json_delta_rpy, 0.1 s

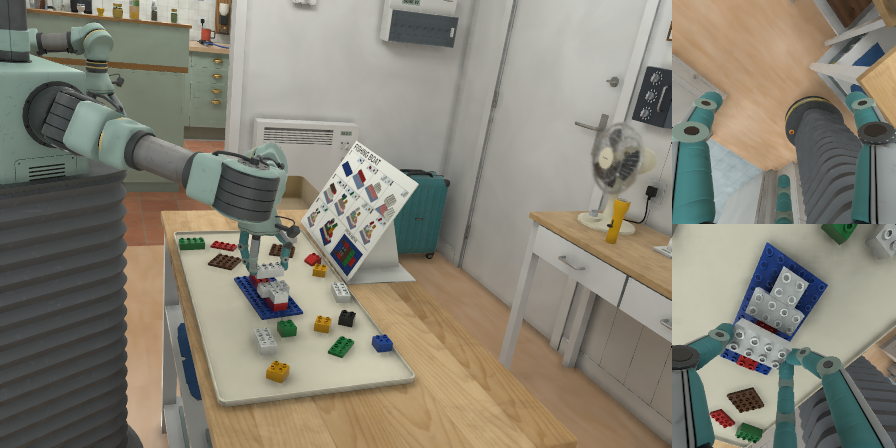R 352 -384 80, -2 1 -100, -93 37 2, 40, tips 0 -67 146, 6 6 146, -5 6 146. L 416 408 230, 0 0 -100, 71 -71 0, 142, tips 0 82 147, 71 -41 147, -71 -41 147. Base. Camera -472 -1247 648, 73 58 -35, 65 -75 12

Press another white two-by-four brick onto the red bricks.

{"right": {"position": {"x": 0.0, "y": 0.0, "z": -1.1}, "grip": 0.27}}
